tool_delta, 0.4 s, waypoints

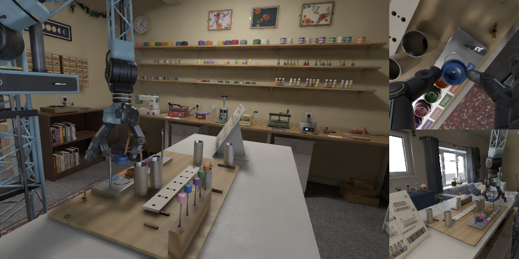R -234 242 669, 3 98 -17, -98 0 -17, 42, tips 0 -34 176, 30 98 175, 0 31 178, -30 98 176. Base. Camera 369, 1 21 98, 100 -5 0

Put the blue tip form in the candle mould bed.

R490500559500500499485t500508498m500489497r500500500 B500500500
